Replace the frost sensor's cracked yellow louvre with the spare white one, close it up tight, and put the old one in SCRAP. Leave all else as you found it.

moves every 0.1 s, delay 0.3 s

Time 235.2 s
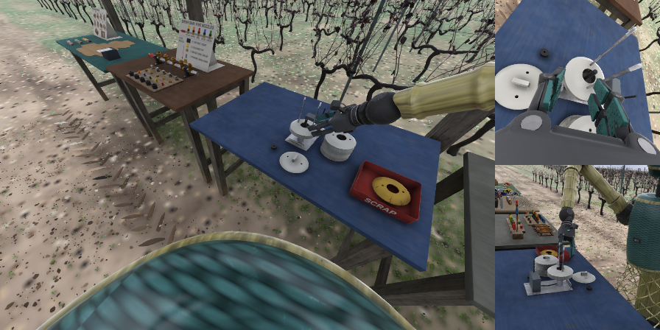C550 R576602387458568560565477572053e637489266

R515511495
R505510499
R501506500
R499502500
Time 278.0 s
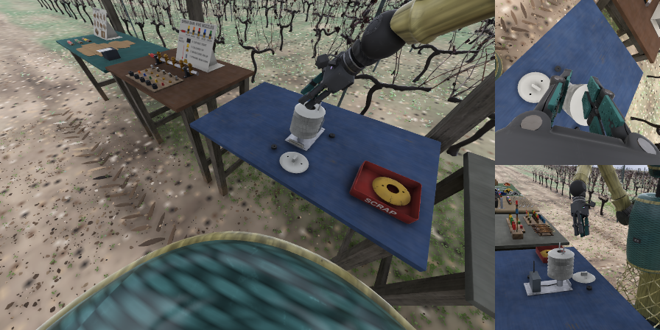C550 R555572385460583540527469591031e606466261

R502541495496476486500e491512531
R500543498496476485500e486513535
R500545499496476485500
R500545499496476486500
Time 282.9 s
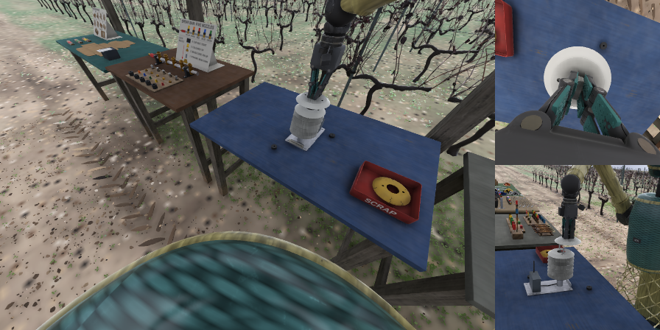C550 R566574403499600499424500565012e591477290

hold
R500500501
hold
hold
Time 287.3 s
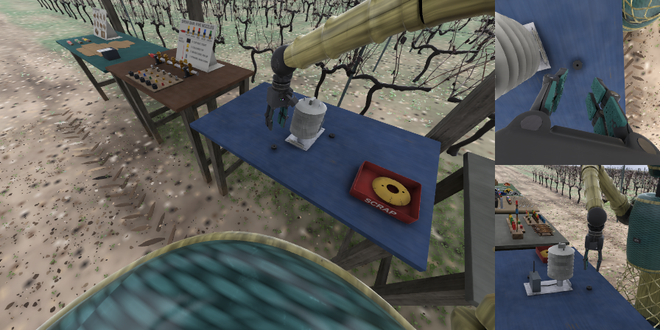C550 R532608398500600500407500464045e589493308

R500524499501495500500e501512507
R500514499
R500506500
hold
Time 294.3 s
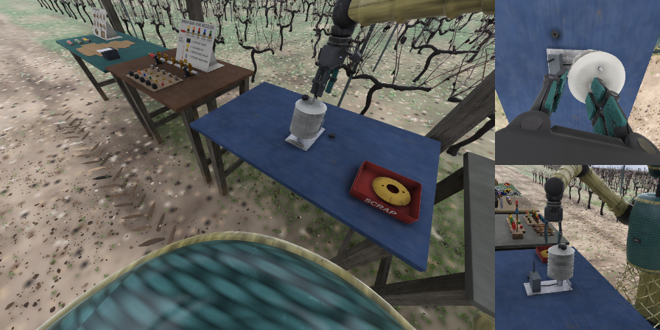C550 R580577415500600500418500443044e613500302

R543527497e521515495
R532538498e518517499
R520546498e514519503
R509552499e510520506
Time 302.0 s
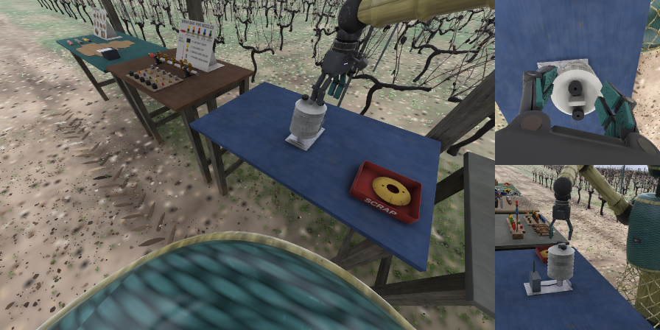C550 R576578400500600500410500457084e616492291

R488502502500534500500e477488502
R487502502500533500500e475489502
R488503502500533500500e475490502
R489505502501532500500e475491502
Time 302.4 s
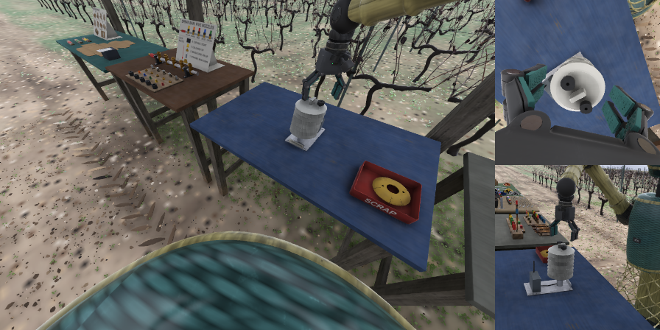C550 R570578402500600500400500506103e607486292

R491507502500530500500e477491502
R493510501500523500500e483496504
R496516501500511500500
R498518500500503500500
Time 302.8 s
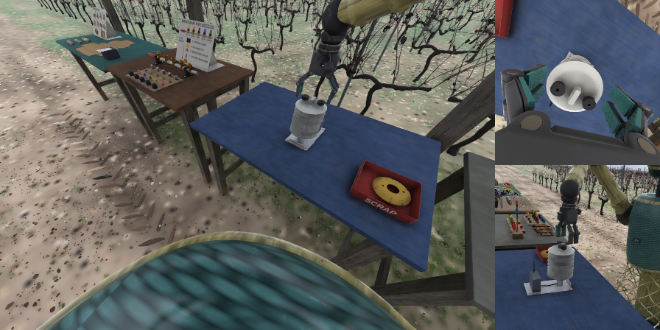C550 R566579402500600500415500552103e596482293

R500513500
R500506500
hold
hold
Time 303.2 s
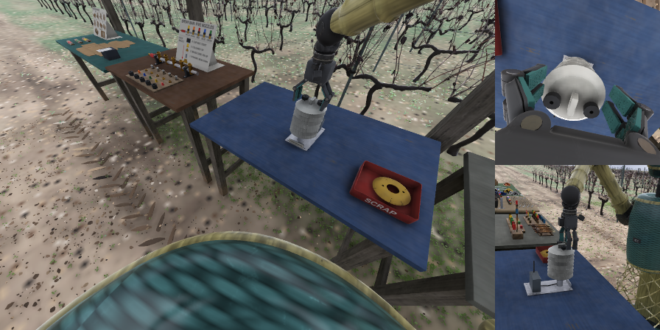C550 R564586403500600500424500565103e591482296

R500500500
hold
R502500498
R506500494
R513499500
R519499514
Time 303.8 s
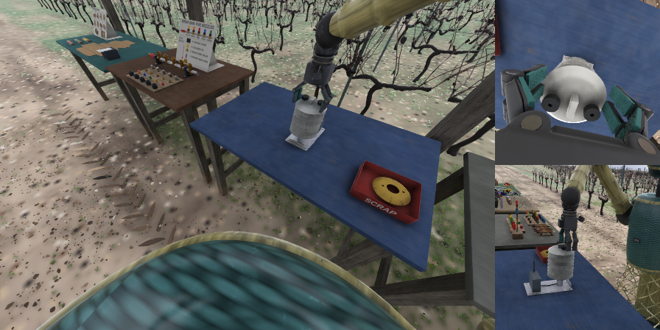C550 R564587403500600500424500565103e591482296

R528499526
R531500530e510519516
R520500524
R501499516
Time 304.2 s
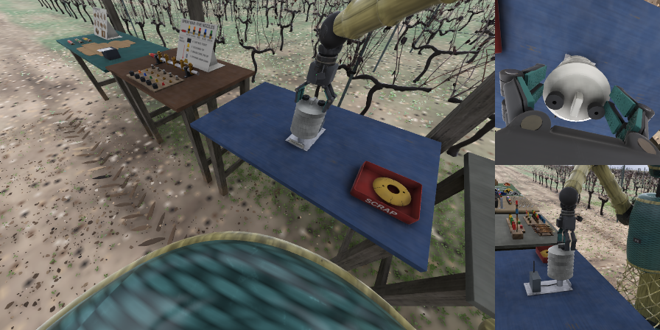C550 R568587405500600500423500564104e594483297

R482499503
R472499487
R472499475
R469498471e491482484
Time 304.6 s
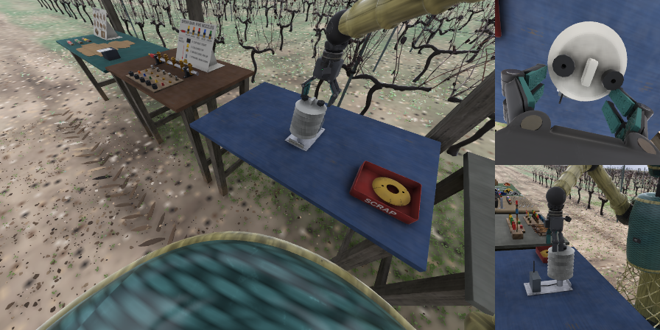C550 R574587415499600499424500565103e594490304

R480499476
R498498483
R516499497
R526500514
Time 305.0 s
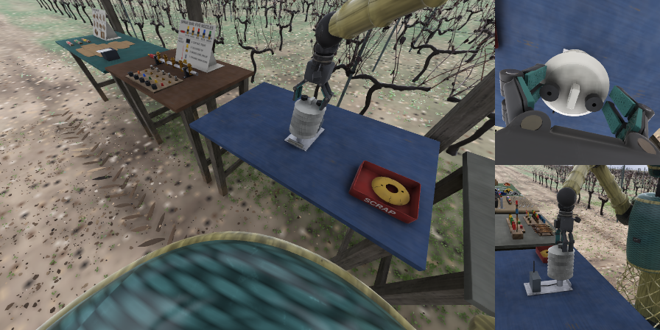C550 R564588406500600500424500564105e590484299

R528501525
R530500529e511520516
R519499524
R501499517
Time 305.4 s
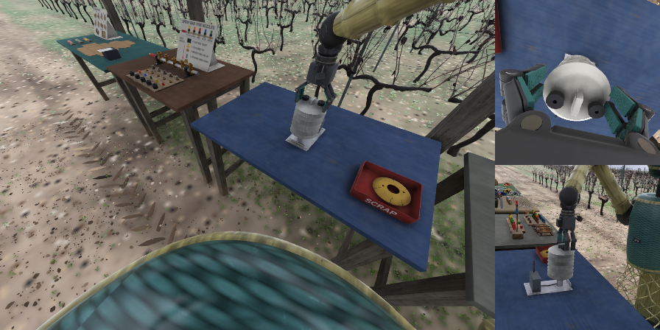C550 R568587405500600500423500564104e593483297

R483500503
R472499486
R471498474
R468498471e492481484
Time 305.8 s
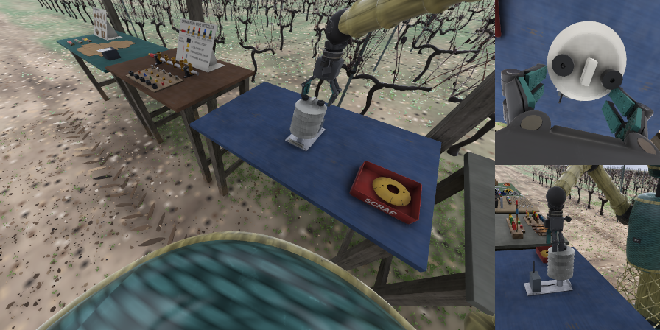C550 R574587415499600499424500565103e593490304

R480499476
R499498483
R516499497
R526500514
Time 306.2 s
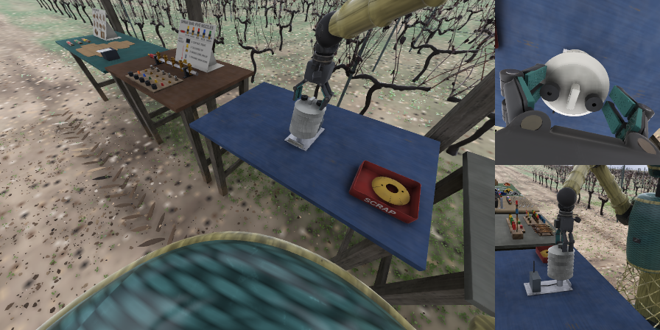C550 R564588406500600500424500564105e590484299

R528501525
R530500529e510520516
R519499524
R502499517
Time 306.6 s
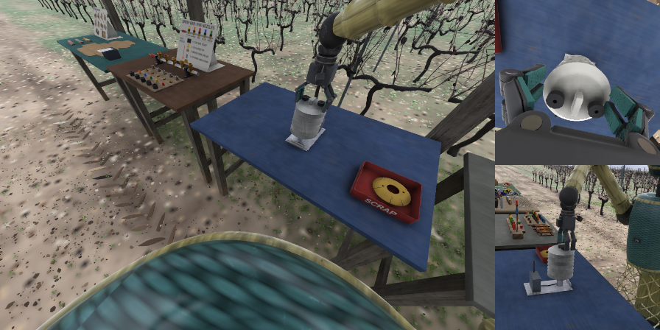C550 R568587405500600500423500564105e593483297

R482499503
R471499487
R471499475
R468498471e492481483
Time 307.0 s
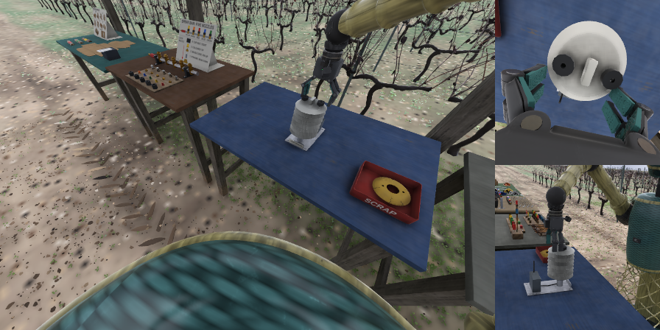C550 R574587415499600499424500565103e593490304

R479499476
R499498483
R516499497
R526500513
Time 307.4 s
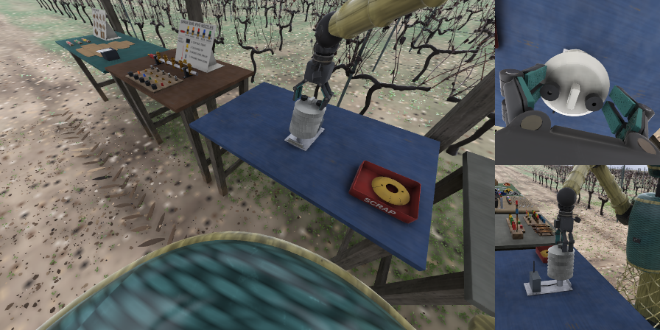C550 R564588406500600500424500564105e590484299

R528501525
R530500529e510520516
R519499524e505517515
R501499517e496510512
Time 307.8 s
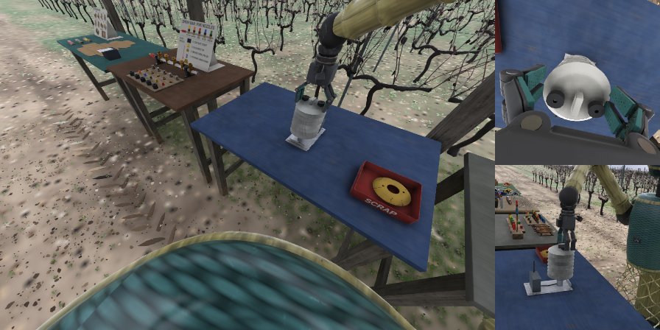C550 R568587405500600500423500564105e593483297

R483499503
R473499487
R471499475
R468498471
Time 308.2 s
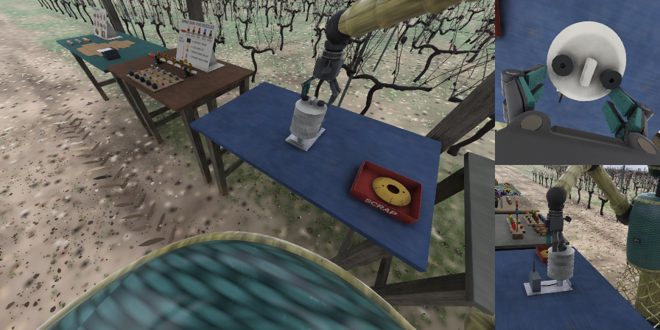C550 R574587415500600499424500565103e594490304

R479498475
R498498483e506491487
R516499497
R527500514
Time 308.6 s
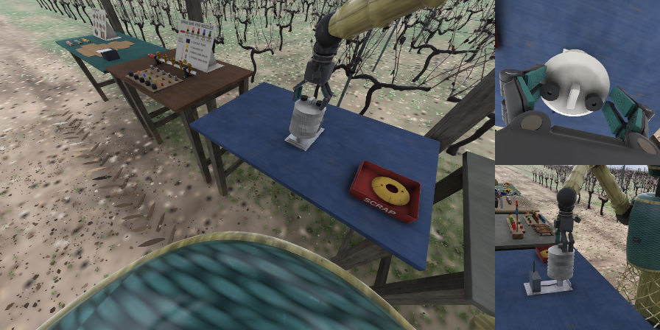C550 R564588406500600500424500564105e590484299

R528501525
R529500528
R519499524
R501499517e496511512
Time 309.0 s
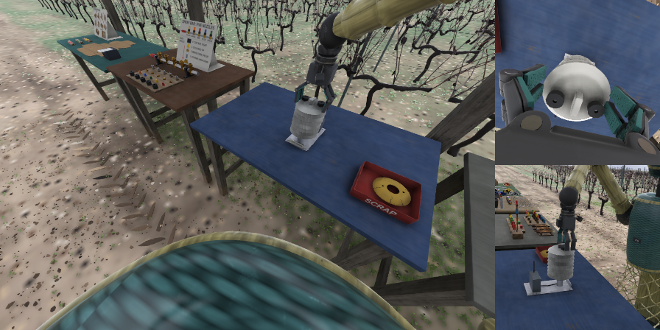C550 R568587405500600500423500564104e593484297

R483500503
R472500487
R471498475
R468498471
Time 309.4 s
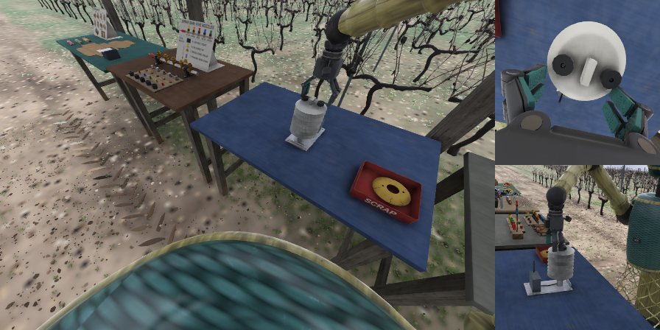C550 R574587415499600499424500565103e593490304

R479498475e497484485
R498497482
R516498497
R526501514
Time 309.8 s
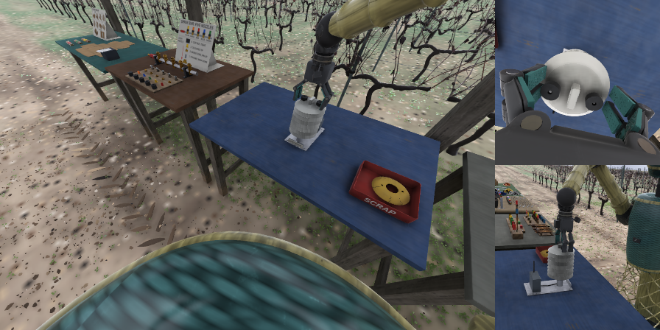C550 R564588406500600500423500564105e590484299

R528501526
R530501529
R519500524
R500499516e496511512
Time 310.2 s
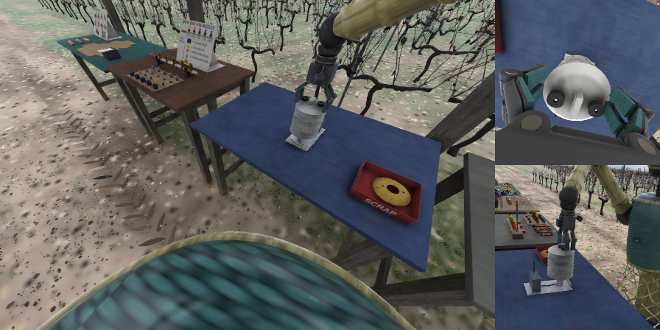C550 R568587405500600500423500564105e593484297

R483500503
R473500487
R471499475
R468498471
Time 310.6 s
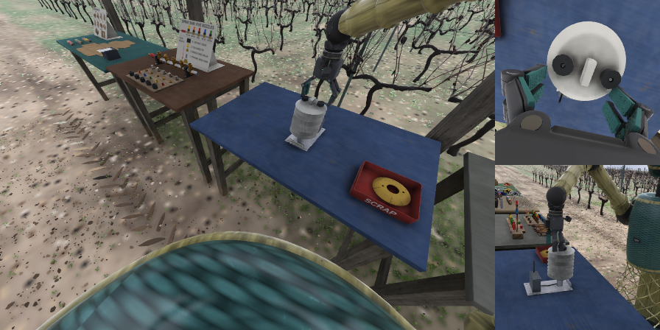C550 R574587415500600499424500565103e594490303

R479498475e497485485
R498497482
R516498497
R526500514
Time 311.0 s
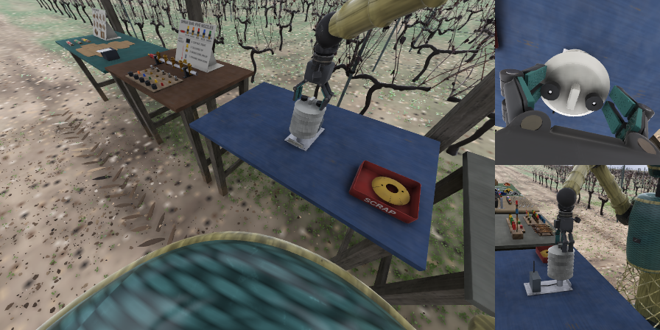C550 R565588406500600500424500564105e590484299

R528501525
R530500529
R519500524
R501500517e497511512
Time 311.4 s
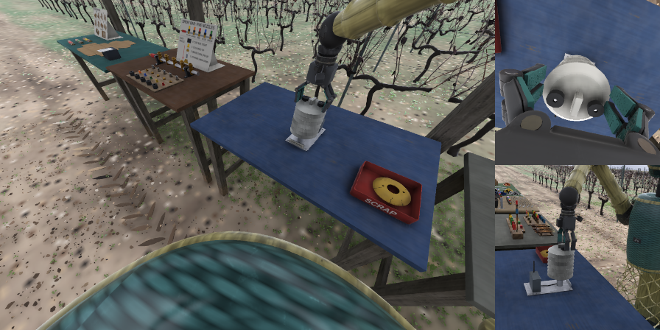C550 R568587405500600500423500564104e593483297

R488500509
R487499505
hold
hold
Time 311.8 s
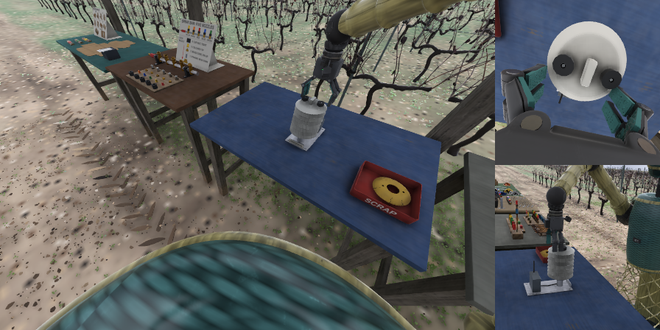C550 R574587415500600499424500565103e593490304

R495499501
R490499495
R480499483
R471498472
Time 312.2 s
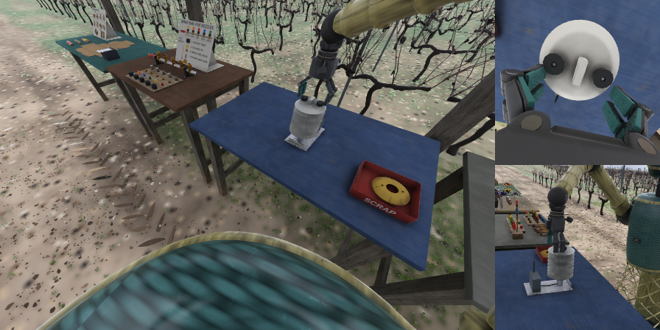C550 R572587416500600500423500564104e592491305

R466498470e492481483
R478499476
R497498481
R510498491
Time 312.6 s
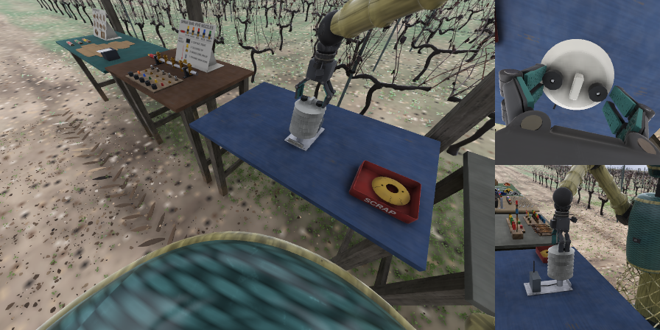C550 R567587410500600500423500564104e590486301

R517499503
R515501511
R517501514
R518501513
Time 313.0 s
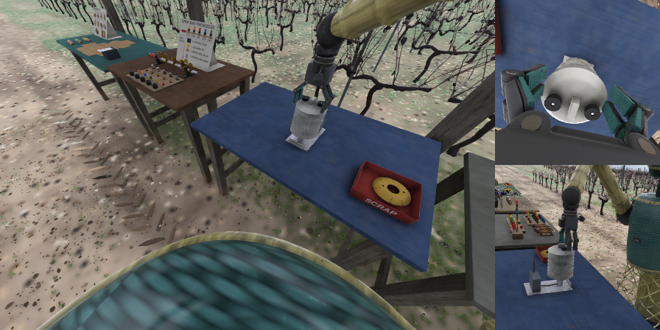C550 R566587402500600500423500564103e592481295

R518500512
R519500514e506509507
R521500517e506511509
R517500520
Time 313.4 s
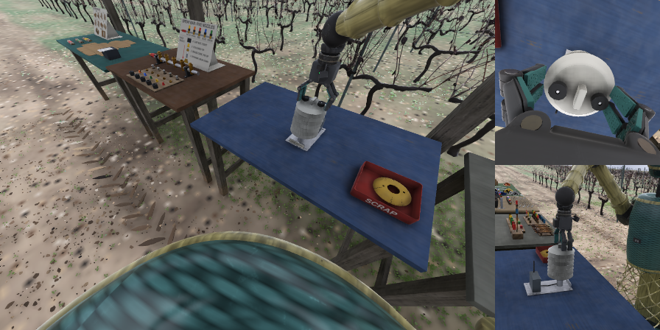C550 R570587407499600500423500563105e594485298

R502501517
R488500507
R482498497
R484499490
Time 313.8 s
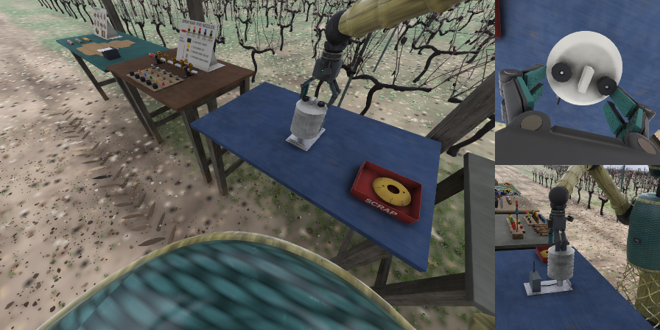C550 R575587413499600499422500563104e595489302

R480499485
R476499480
R478497484
R480499486e496491492
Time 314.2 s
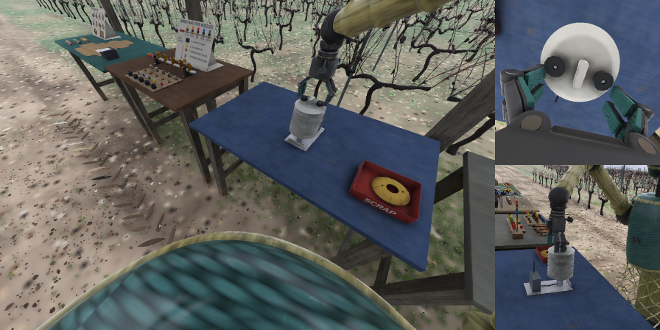C550 R571587414500600501422500563104e591489302

R477499483
R478499479
R484499480
R491499485
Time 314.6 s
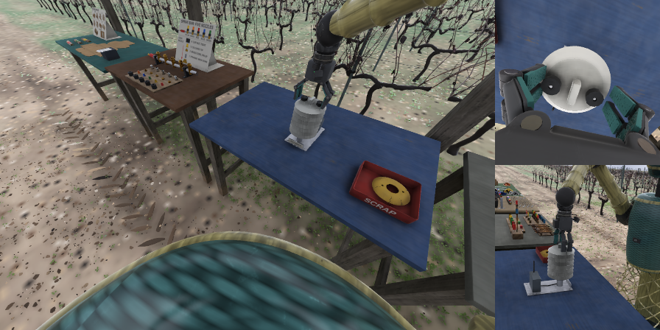C550 R566587408501600501422500562105e590485299

R499499495
hold
R503500500
hold
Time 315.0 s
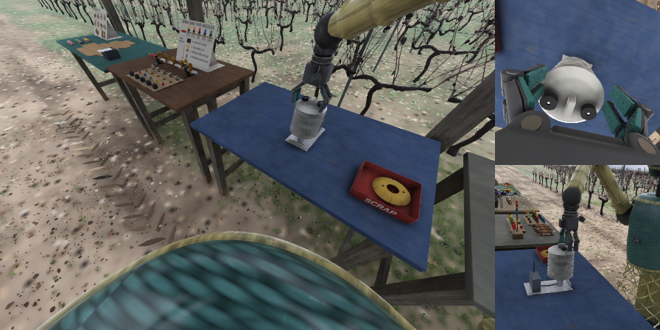C550 R563587403500600500422500563103e591482297

R500493500
R501483501
R500478501500497500460
R501483501500492500460
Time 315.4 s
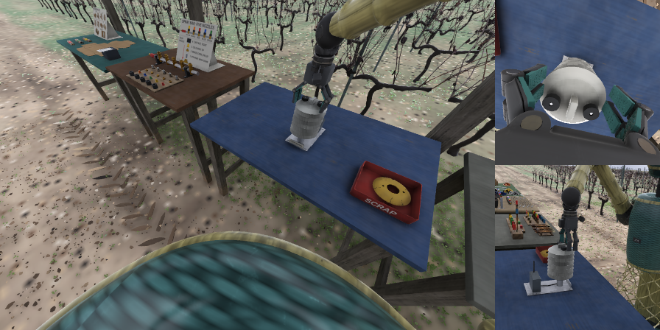C550 R564587402500600500424500565103e591482296

R504491500500484500460
R506496500500474500460e522509499
R507496500500468500474e527512500
R509496500500466500500
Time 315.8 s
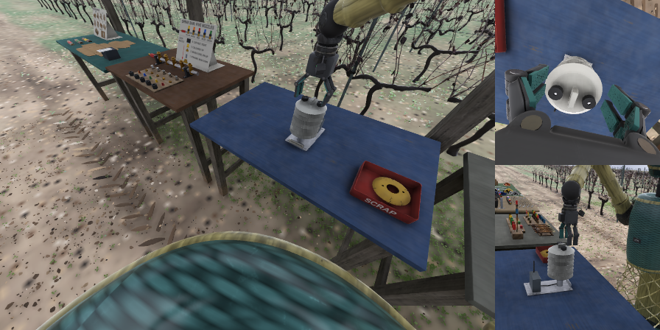C550 R565580403500600500420500560091e592480294

R508498500500465500500
R507498500500466500500
R508498499500466500500e523514500
R509499499500466500500e523515500
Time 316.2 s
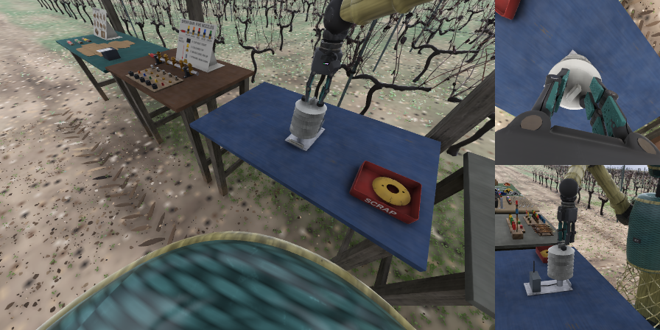C550 R568578403500600500402500521040e601484294

R509499500500466500500e521514500
R508499500500466500500e520514501
R508499500500466500500e519514501
R509501499500466500500e518514500
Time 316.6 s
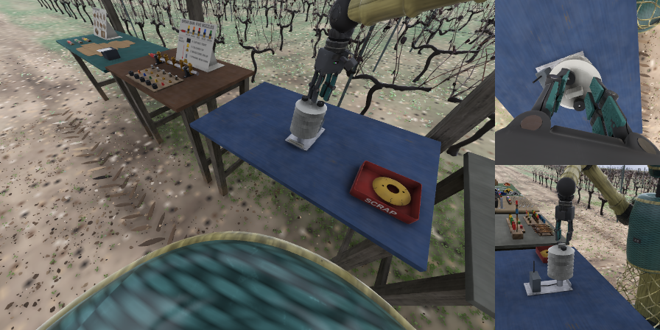C550 R571577402500600500405500470040e611490293

R508501500500466500500e516514500
R507501500500467500500e515514501
R506500500500470500500e513512501
R505502499500473500500e512511501
